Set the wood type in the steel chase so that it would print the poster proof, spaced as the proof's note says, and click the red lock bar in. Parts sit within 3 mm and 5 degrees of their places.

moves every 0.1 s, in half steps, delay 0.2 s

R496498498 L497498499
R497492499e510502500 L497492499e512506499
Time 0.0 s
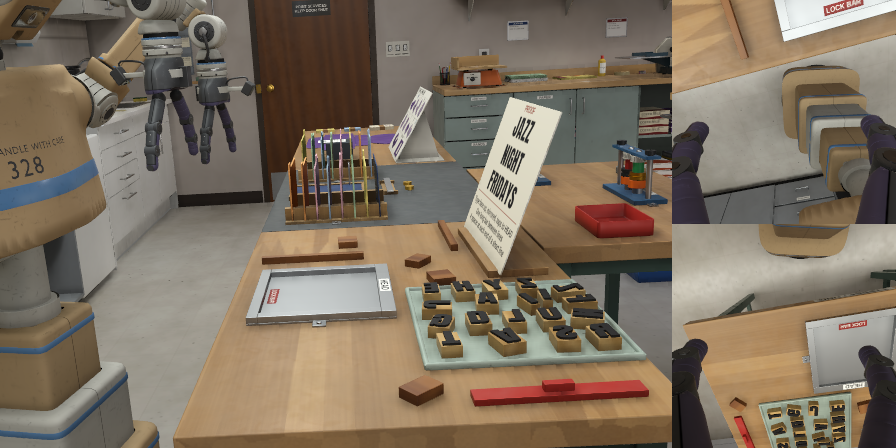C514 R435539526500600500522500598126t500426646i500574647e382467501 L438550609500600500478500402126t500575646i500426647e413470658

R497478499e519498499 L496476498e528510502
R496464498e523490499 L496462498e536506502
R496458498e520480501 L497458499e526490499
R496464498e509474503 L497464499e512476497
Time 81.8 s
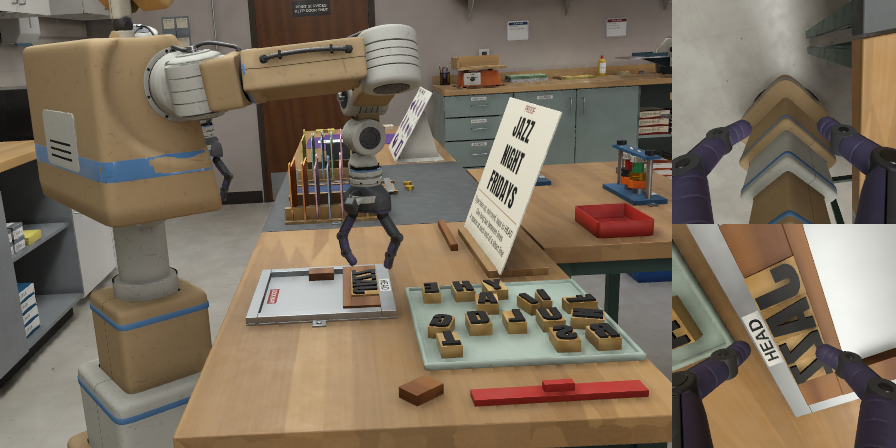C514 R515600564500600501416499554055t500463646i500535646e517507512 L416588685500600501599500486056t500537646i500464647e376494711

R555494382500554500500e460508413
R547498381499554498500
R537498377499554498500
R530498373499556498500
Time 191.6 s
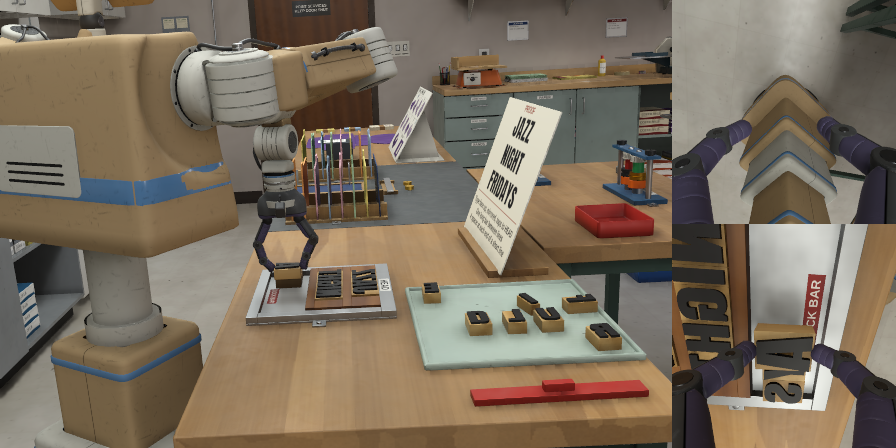C514 R470602577501600500400501501045t500469646i500531646e511508556 L379588632500600500597500524056t500537646i500464647e333493639

hold
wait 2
R503498498
R505498497
hold
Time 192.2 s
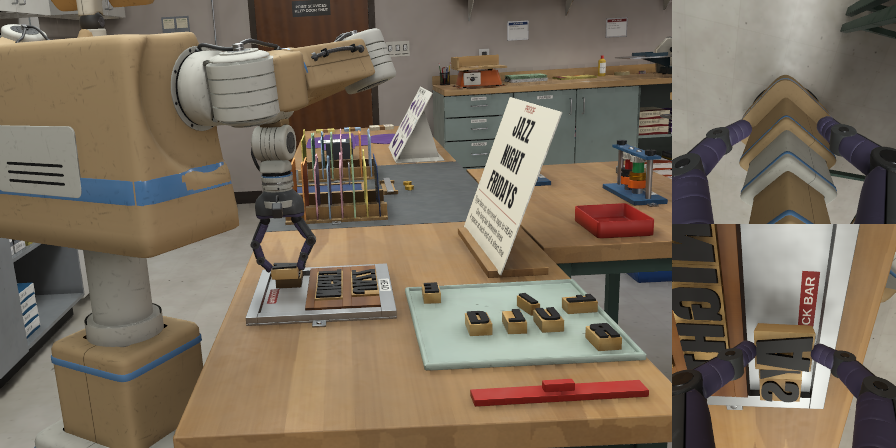C514 R470602577501600500400501501045t500469646i500531646e512508556 L379588632500600500597500524056t500537646i500464647e333493639

hold
hold
R498498494
R499500491
R500512493
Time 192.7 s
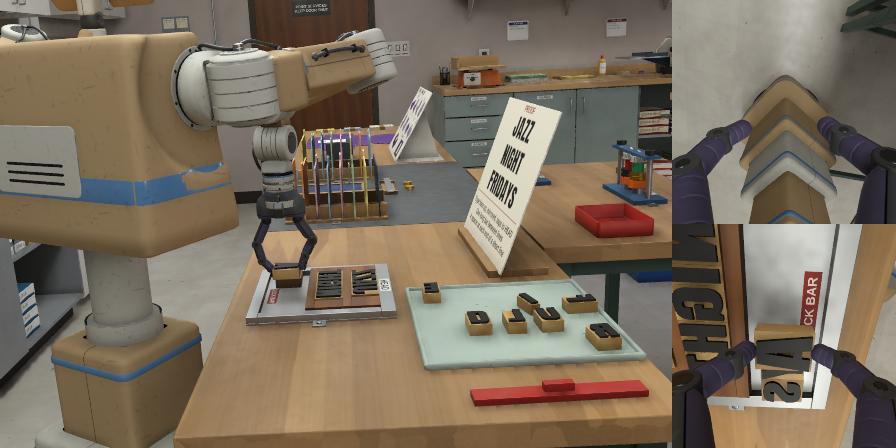C514 R471602577501600500400501501045t500469646i500531646e512508556 L379588632500600500597500524056t500537646i500464647e333493639

R501526497
R500530500
R499526503
R501518502
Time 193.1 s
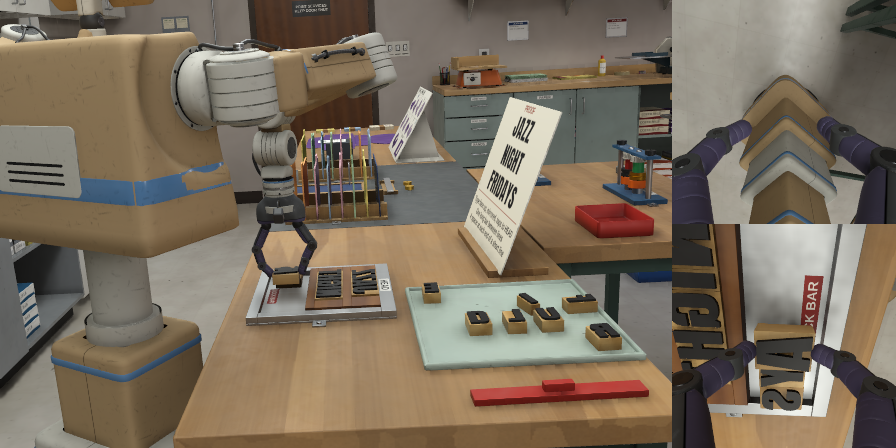C514 R470606576501600500400501501045t500469646i500531646e512512556 L379588632500600500597500524056t500537646i500464647e333493639

R500510500
hold
hold
Rt500509498i500487497
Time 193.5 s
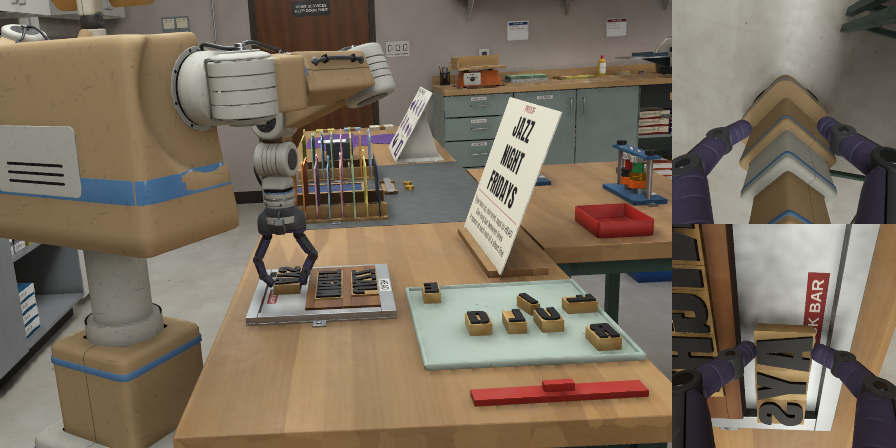C514 R470610577501600500400501501045t500469646i500531646e511514557 L379588632500600501597500524056t500537646i500464647e333493639

Rt500503499i500496499
Rt500499500i500501500
Rt500497500i500503500
hold
Ri500502500
R501496497
R501478497
R505460497t500499500i500501500
R528456491502510499500
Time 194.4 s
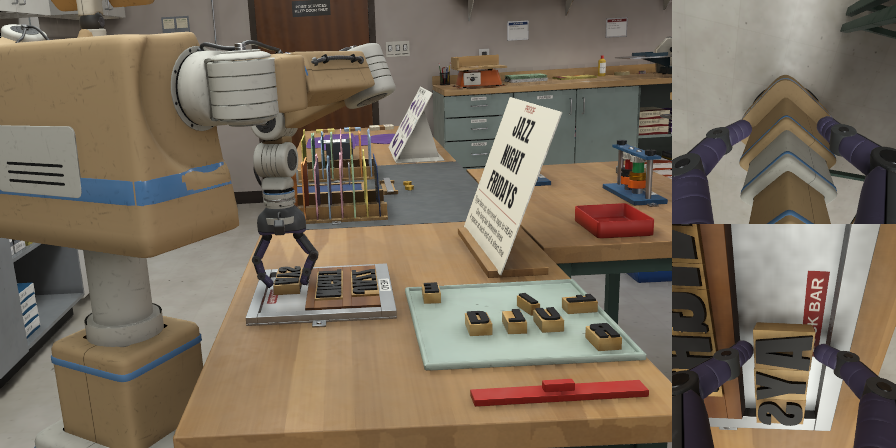C514 R470609577501600500400501501052t500465646i500534646e511513557 L379588632500600500597500524056t500537646i500464647e333493639

R554464483500522500500
R586476473500536500500
R610486463500546500500e572486417
R618492453498552501500e574490403
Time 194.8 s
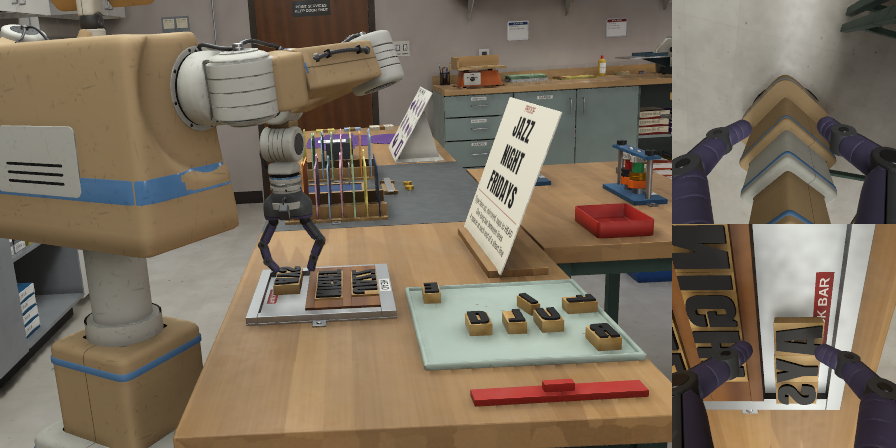C514 R478601575501600501401501512053t500465646i500534646e521508548 L379588632500600500597500524056t500537646i500464647e333493639

R616490447500554500500e564496395
R614492439500556500500e552500392
R609496433500556500500e542502389
R606494428500556500500
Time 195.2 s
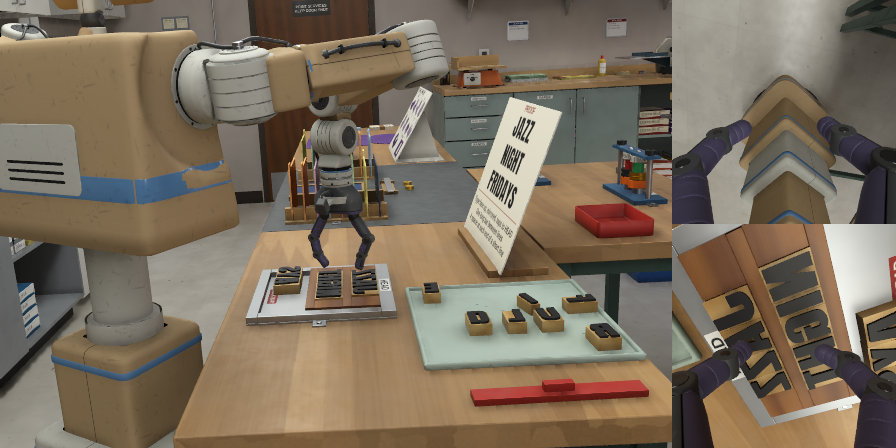C514 R504600566500600500413500549053t500465646i500534646e535507526 L379588632500600500597500524056t500537646i500464647e333494639

R599496422500556500500
R592498418499556498500
R587500411499556498500
R583500405499556498500
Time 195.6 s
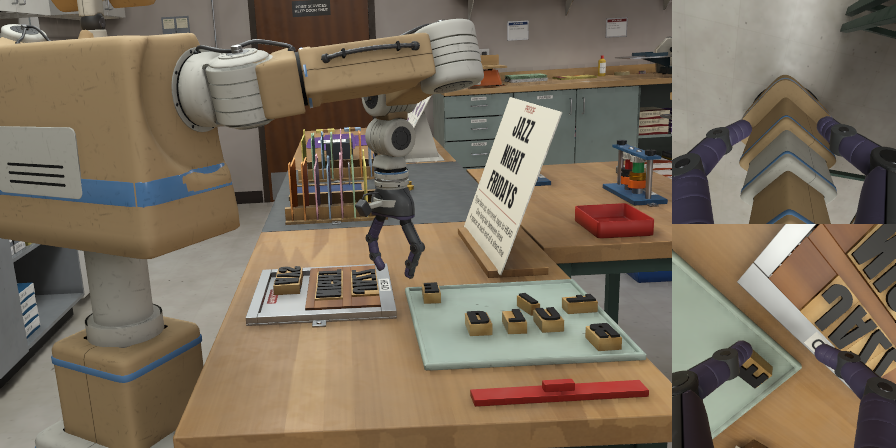C514 R527599550499600500441499581053t500465646i500534646e541508501 L379588632500600500597500524056t500537646i500464647e333494639

R574500403500554500500
R564502405500550500500
R553502411499546498500
R536502432498534497500
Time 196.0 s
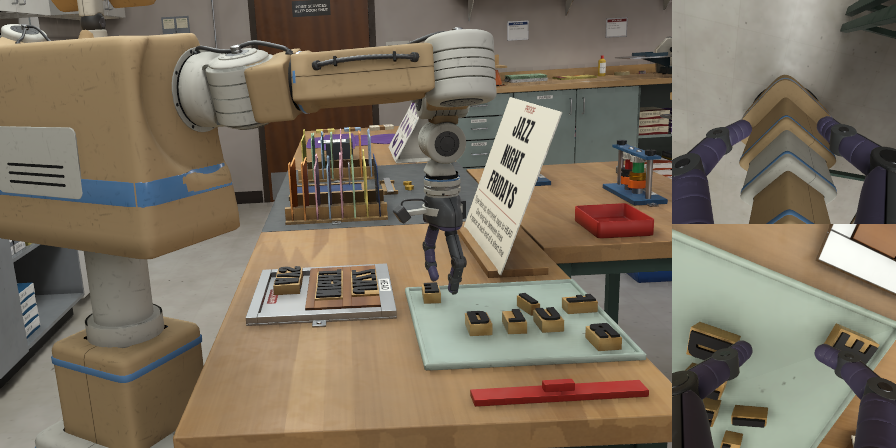C514 R545600530499600501479499598053t500465646i500534646e538512478 L379588631500600501597500524056t500537646i500464647e333494639

R522500454499522498500
R509498474499512498500
hold
hold
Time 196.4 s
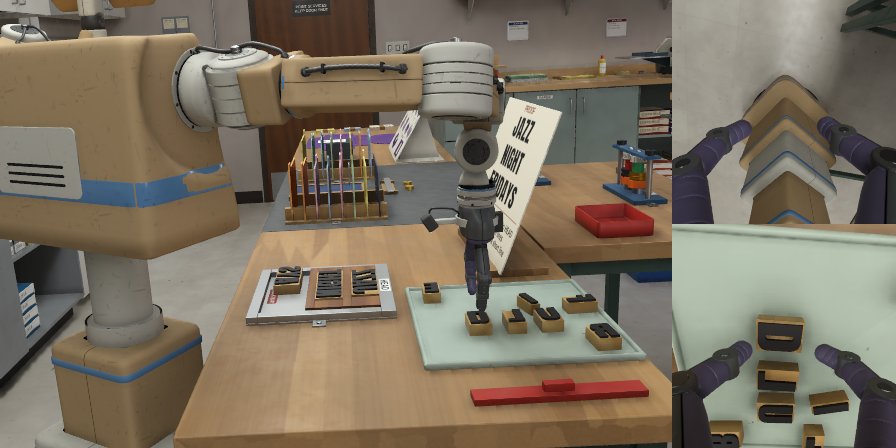C514 R552601517499600501502500600053t500465646i500534646e535514470 L379588631499600501597500524056t500537646i500464647e333494639

hold
hold
hold
R494496502
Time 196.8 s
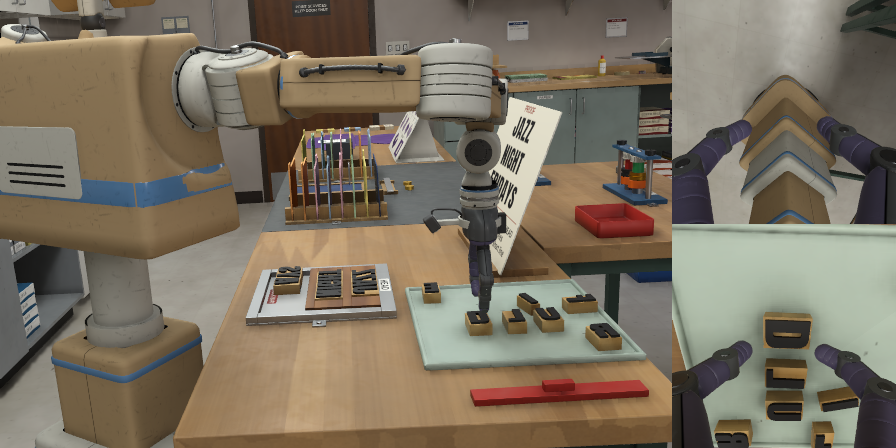C514 R552601517500600500502500600053t500465646i500534646e535514470 L380588631499600501597500524056t500537646i500464647e333494639

hold
hold
hold
R497514502
R496532505
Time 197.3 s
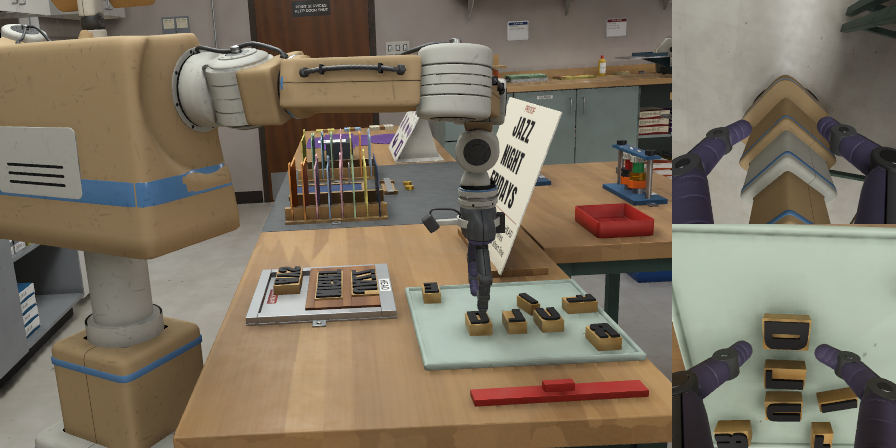C514 R552601517500600500502500600053t500465646i500534646e535514470 L379588631499600501597500524056t500537646i500464647e333494639

R495538503
R496534501
R497518499
hold
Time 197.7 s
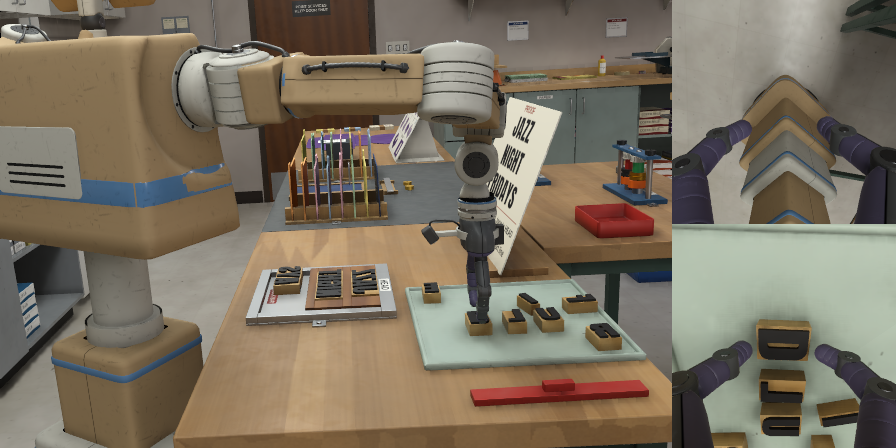C514 R552608518500600500502500600053t500465646i500534646e536515473 L380588632499600501597500524056t500537646i500464647e333494639

hold
hold
Rt500504501i500496501
hold
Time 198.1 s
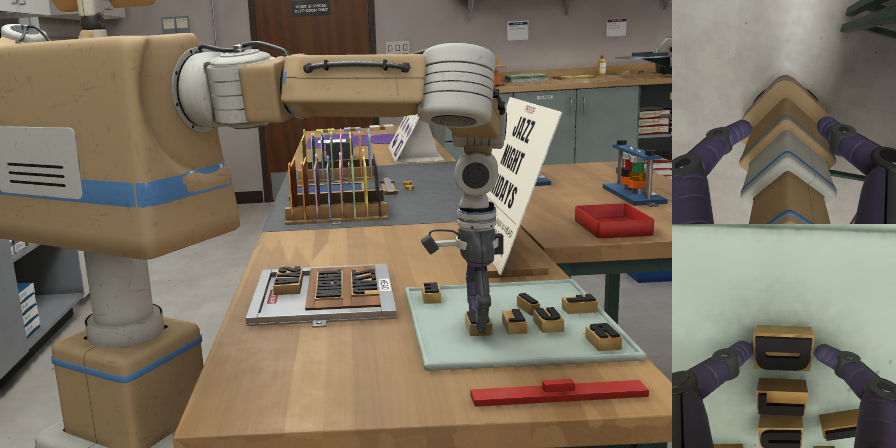C514 R552610518500600500502500600053t500465646i500534646e536515473 L379588631499600501597500524056t500537646i500464647e333494639

Rt500505500i500495500
Rt500501500i500499500
Rt500505498i500493498
Rt500509498i500486497
R497494499t500512497i500482495
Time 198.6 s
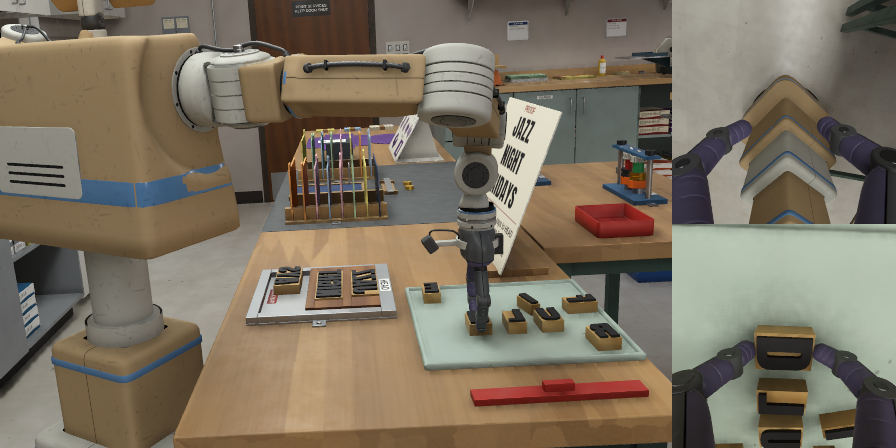C514 R552610518500600500502500600048t500468646i500532647e536515473 L379588631499600501597500524056t500537646i500464647e333494639

R497474499i500483496
R497452502500498500500t500512498i500483496
R486452519500490500500
R474466540500478500500
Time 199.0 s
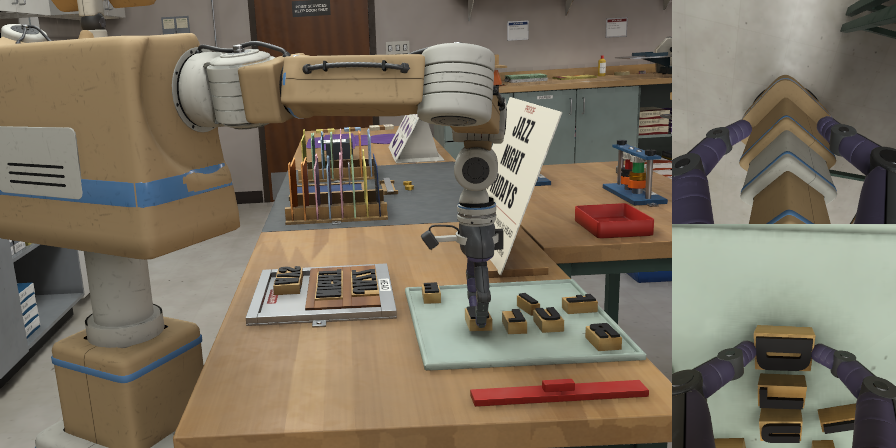C514 R551605518500600500502500600045t500469646i500531646e536514471 L380588631499600501597500524056t500537646i500464647e333494639

R458478563500464500500e517480554 Le503502501
R445488579500454500500e523478572
R433490582500448500500e519478581
R423492579500446500500e513484590
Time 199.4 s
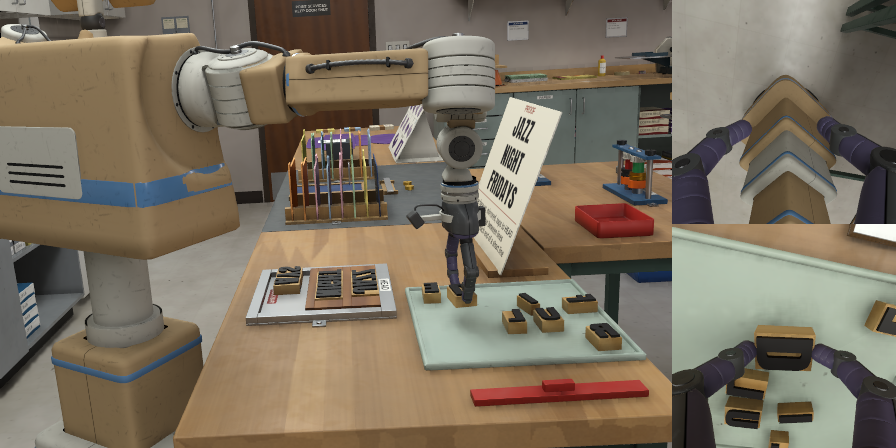C514 R543600530500600500477500597045t500469646i500531646e539511481 L380588632499600501597500524056t500537646i500464647e333494639

R417492576500444500500e510484593
R410496574501444502500e501484601
R405496567501444502500e494492601
R401498561500446500500e486494607
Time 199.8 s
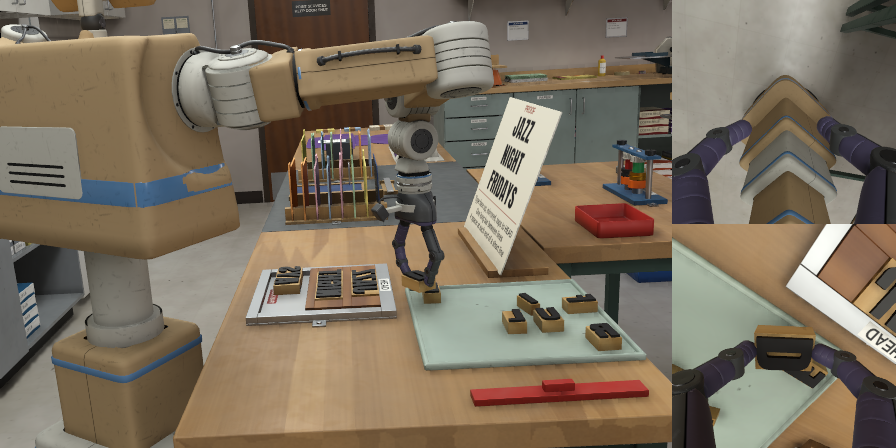C514 R528599545501600500444500583045t500469646i500531646e541508496 L379588632499600501597500524056t500537646i500464647e333494639

R392500555501444502500
R389500550501444502500
R386502542500446500500
R381502538500446500500
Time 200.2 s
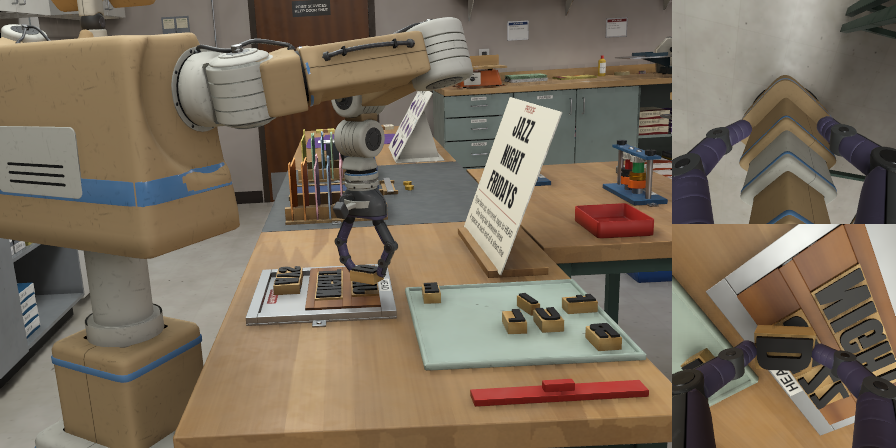C514 R503600559501600500412500548045t500469646i500531646e535506525 L379588632499600501597500524056t500537646i500464647e333494639

R384502529501450502500e432502602
R393504520501456502500
R417504513501466502500
R442502508499476503500
